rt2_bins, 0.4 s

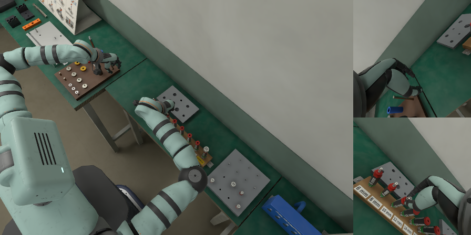R 552 58 917, 1 1 -100, 100 0 1, 0, tips 12 30 104, 14 46 105, 6 38 52. L 520 378 952, 0 0 -100, -100 1 0, 17, tips 13 -19 104, 13 -60 106, 5 -37 62. Base. Camera 245 -326 1836, 31 33 -89, 72 -69 0

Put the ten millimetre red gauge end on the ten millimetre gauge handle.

0 128 128 138 128 128 128 255 128 129 128 128 128 128 128 128 128 128 128 128 128 128 128 200 128 128 128 128 128 128 128 128 128 128 128 128
